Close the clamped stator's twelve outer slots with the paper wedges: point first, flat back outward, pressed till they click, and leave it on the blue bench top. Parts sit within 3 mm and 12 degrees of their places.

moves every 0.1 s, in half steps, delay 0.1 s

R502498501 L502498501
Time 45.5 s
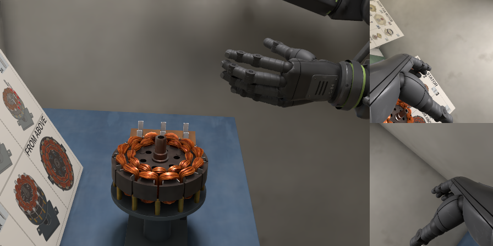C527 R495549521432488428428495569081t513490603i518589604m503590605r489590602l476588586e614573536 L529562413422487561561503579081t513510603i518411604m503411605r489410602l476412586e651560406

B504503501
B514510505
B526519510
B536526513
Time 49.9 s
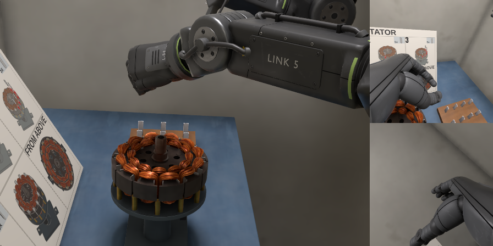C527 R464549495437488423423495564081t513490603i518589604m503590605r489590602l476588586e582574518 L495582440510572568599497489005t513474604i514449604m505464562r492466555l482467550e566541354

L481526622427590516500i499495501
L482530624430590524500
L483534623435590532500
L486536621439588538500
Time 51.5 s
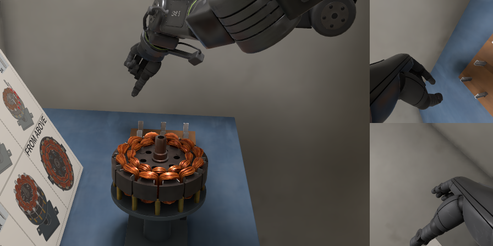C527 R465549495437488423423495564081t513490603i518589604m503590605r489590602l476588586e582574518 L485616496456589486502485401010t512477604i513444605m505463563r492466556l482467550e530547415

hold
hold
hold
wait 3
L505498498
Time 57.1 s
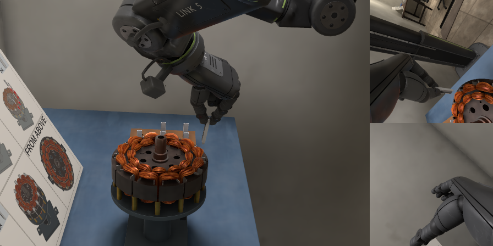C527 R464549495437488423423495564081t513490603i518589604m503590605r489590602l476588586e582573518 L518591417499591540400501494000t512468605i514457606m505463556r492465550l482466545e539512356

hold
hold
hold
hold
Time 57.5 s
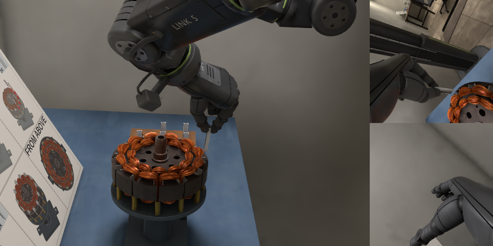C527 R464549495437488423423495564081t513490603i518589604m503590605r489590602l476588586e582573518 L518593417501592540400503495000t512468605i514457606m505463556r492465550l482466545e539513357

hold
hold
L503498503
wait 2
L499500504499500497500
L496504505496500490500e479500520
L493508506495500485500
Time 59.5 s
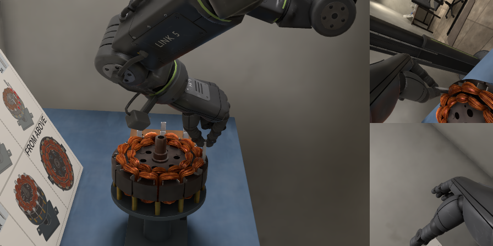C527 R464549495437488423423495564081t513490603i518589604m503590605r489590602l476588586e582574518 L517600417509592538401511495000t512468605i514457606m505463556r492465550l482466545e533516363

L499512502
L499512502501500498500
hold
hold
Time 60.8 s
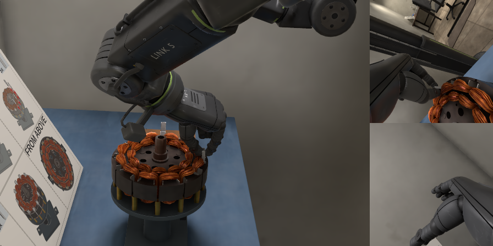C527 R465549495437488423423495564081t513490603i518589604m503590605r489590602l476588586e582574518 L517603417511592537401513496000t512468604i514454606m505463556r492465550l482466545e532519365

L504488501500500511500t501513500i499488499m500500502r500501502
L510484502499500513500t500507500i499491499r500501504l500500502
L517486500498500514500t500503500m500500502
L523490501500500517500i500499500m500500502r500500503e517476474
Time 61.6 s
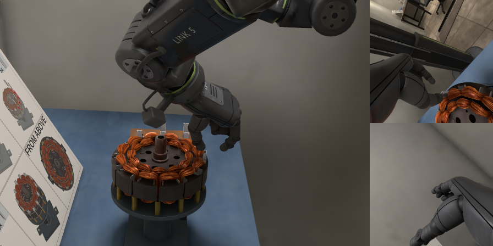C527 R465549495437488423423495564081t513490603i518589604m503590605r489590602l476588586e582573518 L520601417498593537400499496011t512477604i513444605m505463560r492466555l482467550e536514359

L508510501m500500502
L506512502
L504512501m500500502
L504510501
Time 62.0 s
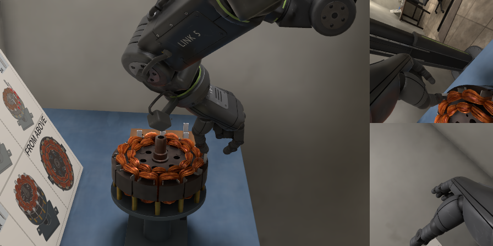C527 R464549495437488423423495564081t513490603i518589604m503590605r489590602l476588586e582573518 L521602417497593537400499496011t511478604i513444605m505463562r492466555l482467550e536515359

hold
Lt502499500
hold
Lt503498500
hold
L505496504t504499501
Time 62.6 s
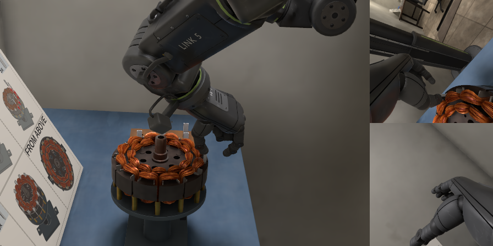C527 R464549495437488423423495564081t513490603i518589604m503590605r489590602l476588586e582573518 L521603417497593537400499495011t511477604i513444605m505463563r492466555l482468550e536515359

L505478504500498500500
L501464518499482502500t504498501
L497456540499454508500
L492462562497428518500t499500500e524478473
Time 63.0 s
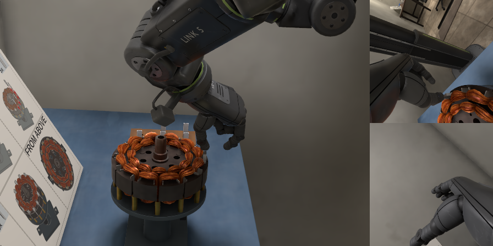C527 R464549495437488423423495564081t513490603i518589604m503590605r489590602l476588586e582573518 L521599420492593536401497486010t515476605i513444605m505463563r492466555l482468550e538513357

L492476574492410529500e515472480
L491490581487408538500t498501499e496478499
L494496579482412540500e487500512
L495498582481418537500e486540524
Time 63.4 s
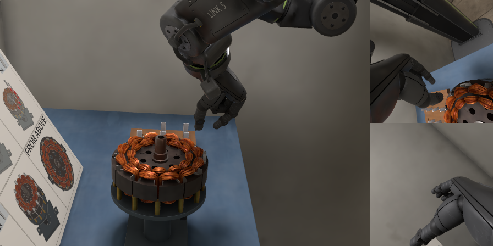C527 R465549495437488423423495564081t513490603i518589604m503590605r489590602l476588586e582573518 L518597430462591515421476444010t513477604i513444605m505463563r492466556l482468550e538510356

L493504588480414533500e477574547
L484508593484406528500e474598565
L479512591507400514500e488596558
L477514583534404501500
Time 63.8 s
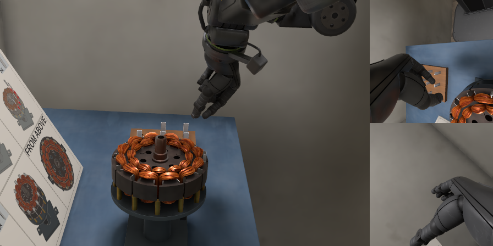C527 R464549495437488423423495564081t513490603i518589604m503590605r489590602l476588586e582573518 L515598442450585484460461417011t513477604i513444605m505463563r492466556l482468550e535522364

L479522578557418493500
L479530580568434493500
L475544600553456498500
L469556625
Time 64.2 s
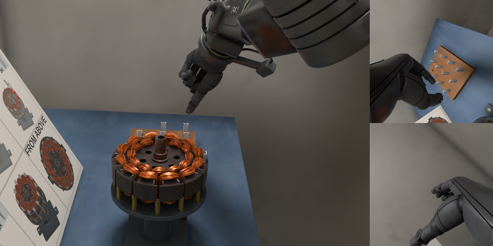C527 R465549495437488423423495564081t513490603i518589604m503590605r489590602l476588586e582573518 L511603456458591492497490401011t513477604i513444605m505463563r492466556l482468550e540536368

L464564649514492502500
L462566659
L464568658
L467568646
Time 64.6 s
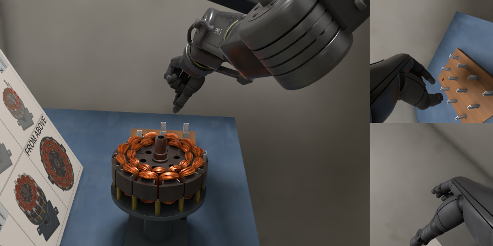C527 R464549495437488423423495564081t513490603i518589604m503590605r489590602l476588586e582573518 L504614480459591496500496400011t513477604i513444605m505463563r492466556l482468550e535548390

L474572617e494532638
L483574584
L491566548
L497554523
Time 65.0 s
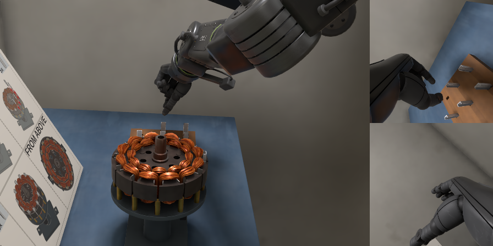C527 R465549495437488423423495564081t513490603i518589604m503590605r489590602l476588586e582574518 L501626496459591496500496400011t513477604i513444605m505463563r492466556l482468550e535553409

L501534507
L502518501
hold
hold
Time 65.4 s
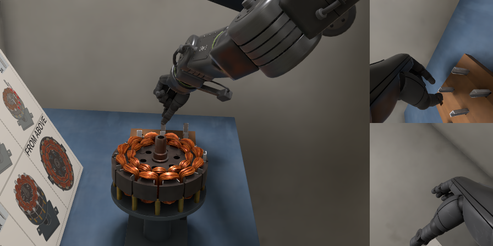C527 R465549495437488423423495564081t513490603i518589604m503590605r489590602l476588586e582574518 L500630497458591497500496400011t513477604i513444605m505463563r492466556l482468550e536554412

hold
hold
hold
L501500496
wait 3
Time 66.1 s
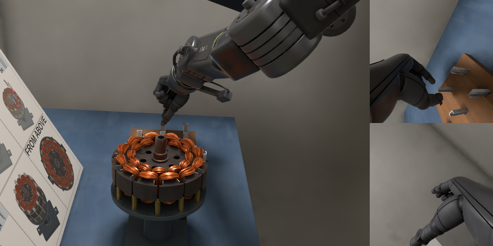C527 R465549495437488423423495564081t513490603i518589604m503590605r489590602l476588586e582574518 L500630497458591497500496400011t513477604i513444605m505463563r492466556l482468550e536554412

hold
L503508499500498500500t500496500i500504500
L503516499501498498500
L503516499i500504500
L503512499t499497500i500504500
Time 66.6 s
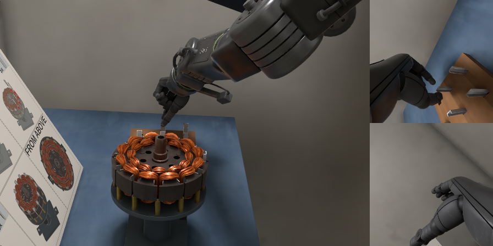C527 R465549495437488423423495564081t513490603i518589604m503590605r489590602l476588586e582574518 L500632496458591496501496400006t513474604i513447605m505463563r492466556l482468550e537555413

Lt499497500i500504500
Li500504500
Lt500497500i500505500
Lt500497500i500505500
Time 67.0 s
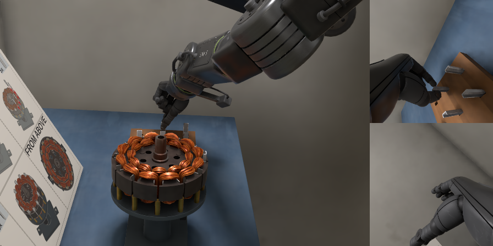C527 R464549495437488423423495564081t513490603i518589604m503590605r489590602l476588586e582574518 L500633496459591496501497400001t512471604i513451605m505463563r492466556l482468550e537555413

Lt500497500i500505500
L503496499t500496500i501505499
L503486499t500496500
L503470499t501497499i501504499m500500499l500500499
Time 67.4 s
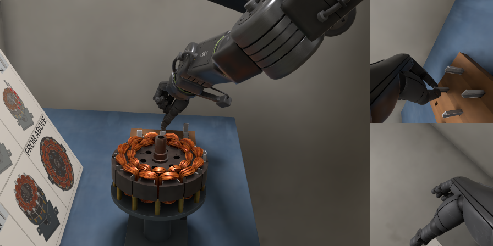C527 R464549495437488423423495564081t513490603i518589604m503590605r489590602l476588586e582574518 L500633496459591496501497400000t512469605i514456606m505463563r492466556l482468550e537555413

L501448498t501495498i501506498m500500497r500500498l500500498
L502426490500504500500l501500498
L507408466500518500500t501494498i501507498m500500497r500500497l501500498
L515400435498532499500m500500497l501500498
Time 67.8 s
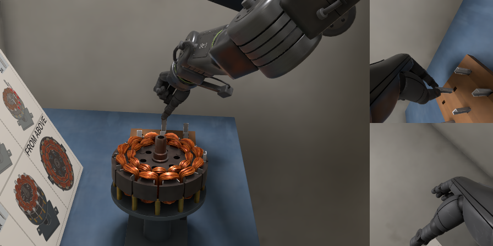C527 R465549495437488423423495564081t513490603i518589604m503590605r489590602l476588586e582574518 L500624496459591497500497400000t513468604i514457605m505463560r492467554l482468549e534551407

L523402401489546500500r500500498l500500498e433386393
L529408376480554501500m500500497r500500498
L533414360468558504500
L535418355460560508500
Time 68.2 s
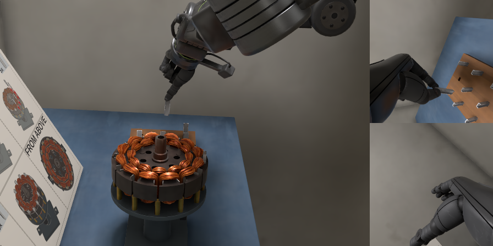C527 R464549495437488423423495564081t513490603i518589604m503590605r489590602l476588586e582573518 L504609481457590502475490404000t512468604i514457605m505463557r492467551l482467547e524533389

L536420351459562511500r500499499l500499499
L536422351463562511500
L535428350482562501500
L531436353501558487500e554396388
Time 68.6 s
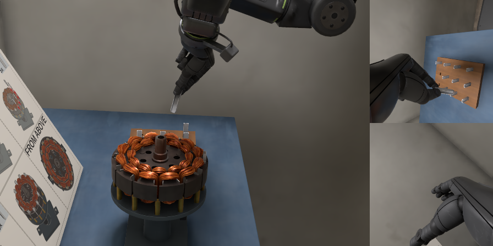C527 R464549495437488423423495564081t513490603i518589604m503590605r489590602l476588586e582574518 L509596457451587500447469421000t512468604i514457605m505463556r492466550l482467546e523510374

L524452365521550470500r499499499l500499499e586460377
L519470378536542454500e597520393
L514488396542536448500
L512506412540526454500
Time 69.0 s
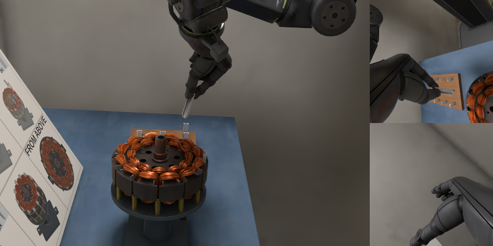C527 R465549495437488423423495564081t513490603i518589604m503590605r489590602l476588586e582574518 L513589435468593519423487438000t512468604i514457605m505463556r491465550l482466545e537508357

L509520435531516465500
L507532462519508480500
L505530483
hold
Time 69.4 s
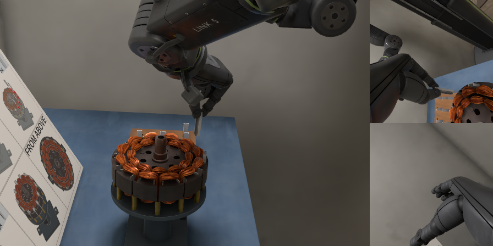C527 R464549495437488423423495564081t513490603i518589604m503590605r489590602l476588586e582574518 L515593426488592537417511445000t512468604i514457605m505463556r491465550l482465545e541514354

L503510499
hold
L502500501
hold
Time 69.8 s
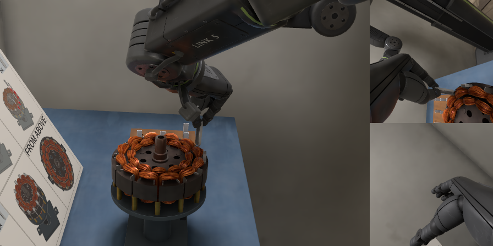C527 R464549495437488423423495564081t513490603i518589604m503590605r489590602l476588586e582574518 L515595425489592538417512445000t512468604i514457605m505463556r491465550l482465545e541515355

hold
hold
L503498503
L502498505
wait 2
Lt502493498i500505498
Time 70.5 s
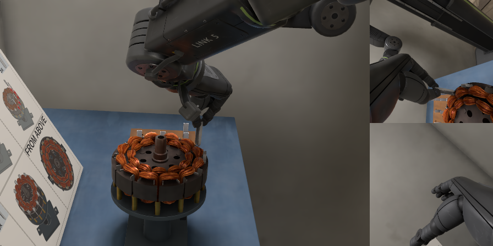C527 R464549495437488423423495564081t513490603i518589604m503590605r489590602l476588586e582574518 L515595426489592538417512445000t512468604i514457605m505463556r491465550l482465545e541515355

hold
hold
hold
L502500501500502500500i500503499
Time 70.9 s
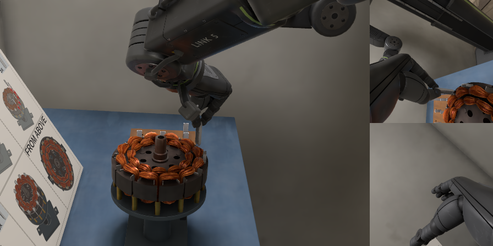C527 R464549495437488423423495564081t513490603i518589604m503590605r489590602l476588586e582574518 L515595426489592538417512445000t513469604i514458605m505463556r491465550l482465545e541515355

L502502501502504501500
L503506503
L503510503
L501512503500502500500
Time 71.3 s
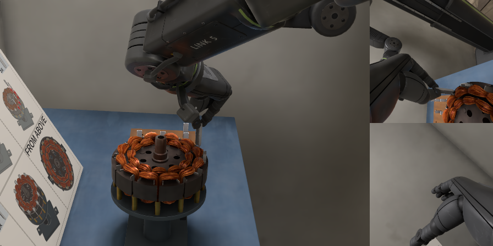C527 R464549495437488423423495564081t513490603i518589604m503590605r489590602l476588586e582574518 L515596426489592539416513447000t513469604i514458605m505463556r491465550l482465545e541515355

L502512501
L502512501
L502512501
L502512501500500500500
